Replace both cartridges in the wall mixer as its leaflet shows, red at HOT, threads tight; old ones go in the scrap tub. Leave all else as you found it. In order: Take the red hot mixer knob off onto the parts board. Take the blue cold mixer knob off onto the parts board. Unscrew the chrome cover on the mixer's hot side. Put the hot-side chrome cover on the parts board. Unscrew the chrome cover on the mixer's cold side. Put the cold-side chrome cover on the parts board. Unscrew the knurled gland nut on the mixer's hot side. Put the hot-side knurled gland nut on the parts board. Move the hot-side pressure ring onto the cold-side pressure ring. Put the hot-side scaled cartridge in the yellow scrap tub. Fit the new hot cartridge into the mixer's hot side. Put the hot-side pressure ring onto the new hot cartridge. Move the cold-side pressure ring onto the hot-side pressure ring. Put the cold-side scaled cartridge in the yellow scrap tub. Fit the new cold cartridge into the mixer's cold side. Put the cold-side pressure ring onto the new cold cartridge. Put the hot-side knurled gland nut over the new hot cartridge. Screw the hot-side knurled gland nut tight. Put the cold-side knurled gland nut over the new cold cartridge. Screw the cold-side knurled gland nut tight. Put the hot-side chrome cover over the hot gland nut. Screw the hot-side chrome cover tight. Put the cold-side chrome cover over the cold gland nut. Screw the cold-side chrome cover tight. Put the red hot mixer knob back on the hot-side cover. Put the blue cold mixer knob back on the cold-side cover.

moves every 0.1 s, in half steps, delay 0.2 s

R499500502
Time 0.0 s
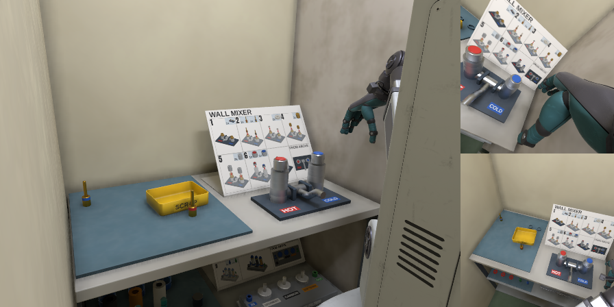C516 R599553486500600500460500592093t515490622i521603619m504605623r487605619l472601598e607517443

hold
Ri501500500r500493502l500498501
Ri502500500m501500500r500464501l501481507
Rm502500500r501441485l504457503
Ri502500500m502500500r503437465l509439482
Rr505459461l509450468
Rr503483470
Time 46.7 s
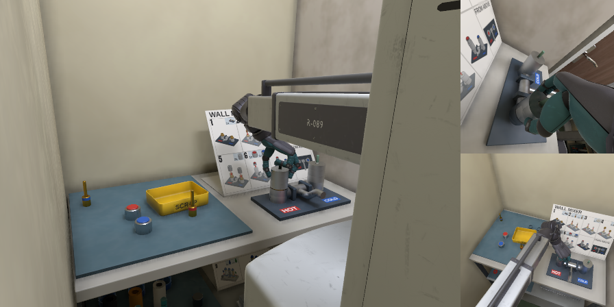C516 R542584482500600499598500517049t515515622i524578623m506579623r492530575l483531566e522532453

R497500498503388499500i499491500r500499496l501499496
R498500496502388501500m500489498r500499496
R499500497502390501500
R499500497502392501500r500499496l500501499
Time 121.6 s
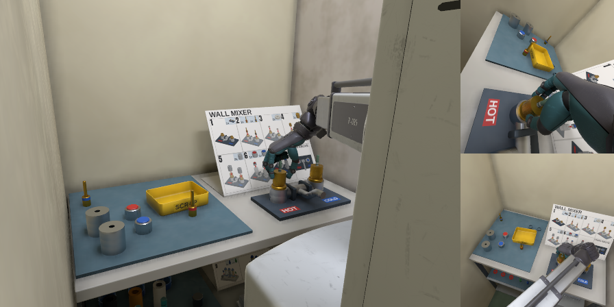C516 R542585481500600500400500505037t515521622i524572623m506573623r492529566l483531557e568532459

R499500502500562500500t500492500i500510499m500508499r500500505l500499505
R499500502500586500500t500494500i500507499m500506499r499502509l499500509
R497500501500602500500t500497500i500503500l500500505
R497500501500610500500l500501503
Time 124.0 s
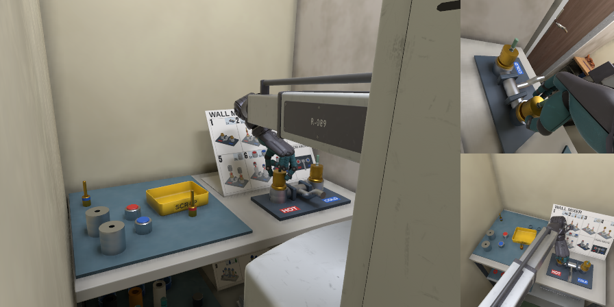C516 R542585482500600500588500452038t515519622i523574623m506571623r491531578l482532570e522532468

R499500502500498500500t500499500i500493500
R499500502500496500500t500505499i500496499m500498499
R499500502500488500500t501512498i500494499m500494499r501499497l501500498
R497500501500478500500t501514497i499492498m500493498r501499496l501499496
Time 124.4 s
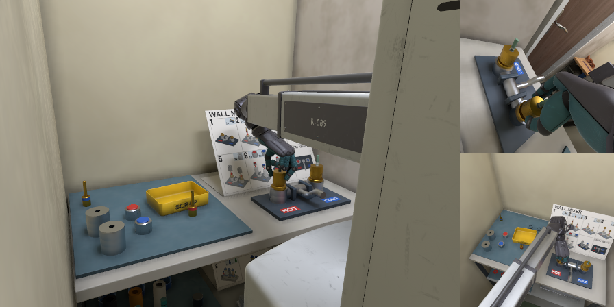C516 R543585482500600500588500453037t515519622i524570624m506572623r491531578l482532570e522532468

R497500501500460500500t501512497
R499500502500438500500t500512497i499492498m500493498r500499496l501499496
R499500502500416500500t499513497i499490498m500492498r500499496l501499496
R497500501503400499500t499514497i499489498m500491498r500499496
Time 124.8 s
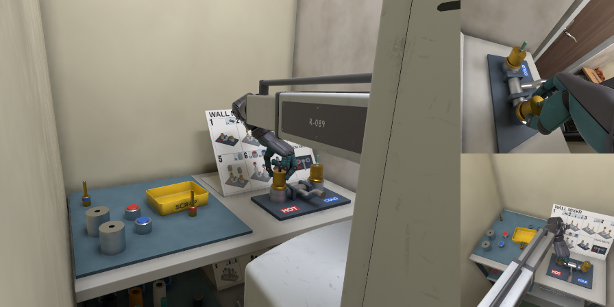C516 R542585482500600499598500480033t516522622i524570623m506571623r492530575l483531565e521532461

R497500501503390499500t500516496r500499496l501500496
R498500499502388501500i498490498r500499496l501500496
R498500499500388500500m500490497r500499496
R497500498502388501500r500499496l500500497
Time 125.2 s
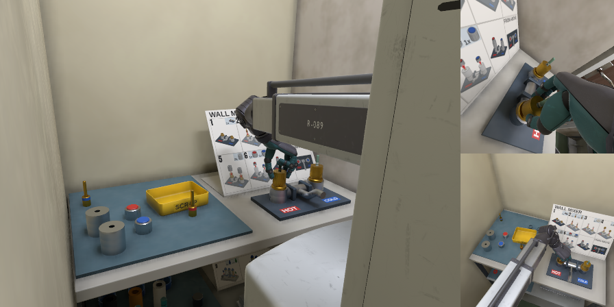C516 R542585482500600499585501552033t516522622i525569623m506571623r492529570l484531560e527532441

R498498496502388501500r500500496
R499498497502388501500
R501500498502388501500
R502498497503392502500t500514496i498489498r500500497
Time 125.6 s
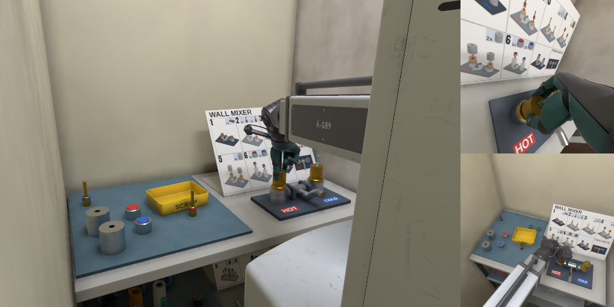C516 R542585482501600498521501598033t515523622i524570623m506571623r492528566l483531557e543531430

R502498497501392503500
R503500499501390503500
R503498499501388503500
R503498499499388502500
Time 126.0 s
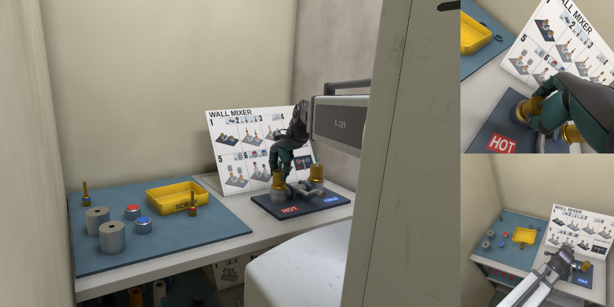C516 R542585482501600500445501584033t515523622i524570623m506571623r492528565l483531557e559532436

R503498499499396502500
R504498500498410503500
R504498500499432502500t500507499i499495500m500495499r500500499
R503498499497454501500t499500500i500501500m500501500r500500501
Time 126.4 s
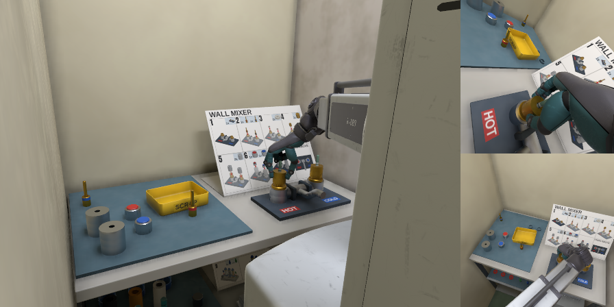C516 R542585481500600501403500525033t515522622i524569623m506571623r492528565l483531557e567532453

R502498501497476501500t500499500r499500500
R502500501497494501500m500501500r500500499
R502500501500508500500t500499500i500501500m500501500r500500499
R500500500500520500500t500498500i500501500m500501500
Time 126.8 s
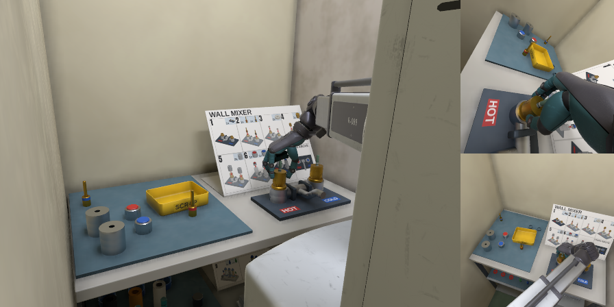C516 R542585481500600500400500504036t515521622i524572623m506573623r492528566l483531557e568532459

R500500500500538500500t500495500i500505500m500505500r500500501l500500501
R499500502500560500500t500492500i499511499m500508499r500500503l499500505
R499500502500582500500t500494500i500509499m500506499r499502507l500499507
R499500502500600500500t500497500i500505500r499502507l499501509
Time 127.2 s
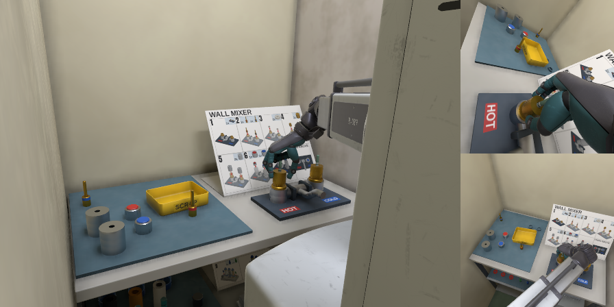C516 R542585481500600500405500531045t515517622i524577623m506578623r492528567l483531558e568532452

R499500502500608500500l500501505
R497500501501610498500i500499500r500501503l500501503
R497500501503610499500r500501503l500501502
R496498502503608499500r500501503l500501502
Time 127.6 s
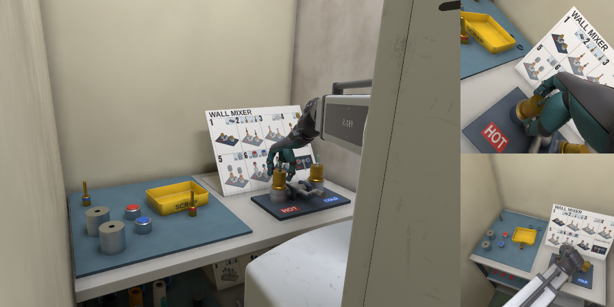C516 R542585481500600498451502587052t515514622i524582623m506581622r491530574l482531565e559532435

R497498505501608498500r500501503l500501502
R497498505501610498500l500501504
R500500504502610497500
R500500504502612497500
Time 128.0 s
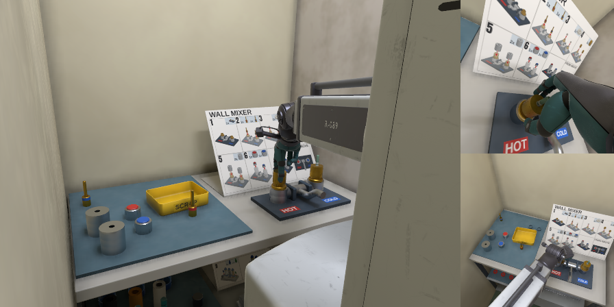C516 R542585482499600498518502598052t515514622i524581623m506581622r492531577l482532567e547531430

R500498504499612497500
R500498504499612497500
R500500504498612496500t500503500i500495500m500497500
R502500504497612498500t500504500i500494500m500496500
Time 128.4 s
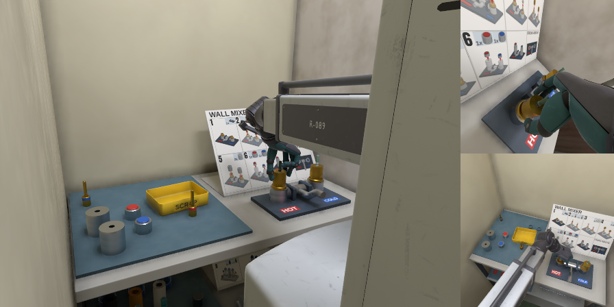C516 R542585482499600501589501546052t515514622i524581623m506581622r492531578l482532570e527532442

R501500503498604499500t500504500i500494500m500496500
R501500503498592499500i500495500m500496500
R502500501496572500500i500496500m500496500
R502500501496548500500t500502500i500496500m500496500
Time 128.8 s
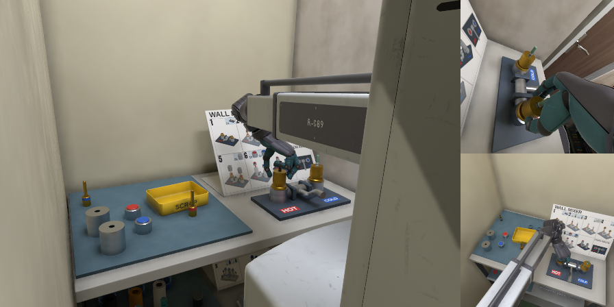C516 R542585482500600502598501481043t515517622i524575623m506577622r492531578l482532570e521532457

R500500500497526501500t500502500i500497500m500496500
R499500502497508501500t500504500i500496500m500496500
R499500502500492500500t500505500m500496500
R499500502500480500500t500505500i500501500m500501500
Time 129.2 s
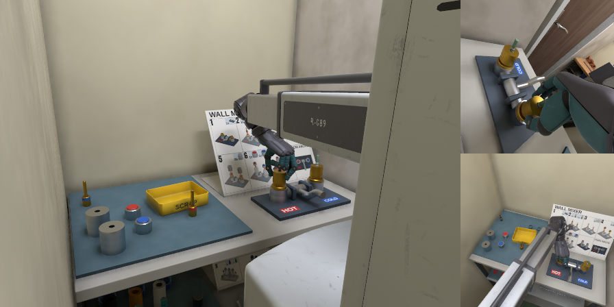C516 R542585482500600500588500453037t515520622i524571623m506572622r492531578l482532570e522532468

R499500502500464500500t500504499i499499500m500499500
R499500502500442500500t500510497i499495499m500495498r500499496l501499498
R500500500500420500500t500515496i499491499m500491498l501499496
R500500500500402500500i499490498m500491497r500499496l502499496
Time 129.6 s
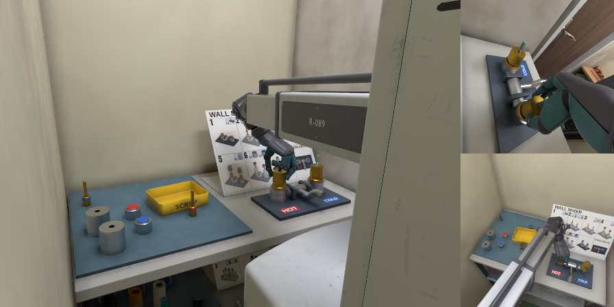C516 R542585482500600500596500471035t516522622i524571623m506573623r492531578l482532570e521532464

R498498499500392500500t499516496m500491498r500499496l502499496
R499498497503388499500r500499496l501500496
R499498497503388499500r500499496l501499496
R499498497502388501500r500499496l501499496
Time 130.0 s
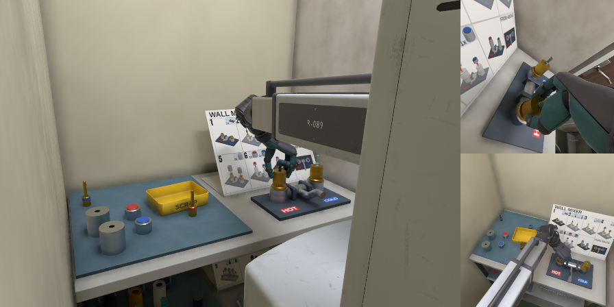C516 R542585482500600499587501549032t516523622i524569623m506571623r492530573l484531564e527532442

R499498497502388501500r500499496l501500496
R500498496502388501500
R502498497502388501500t499515496m499490497r500499496
R504498498502390501500t499514496i499490498r500499496l500500498
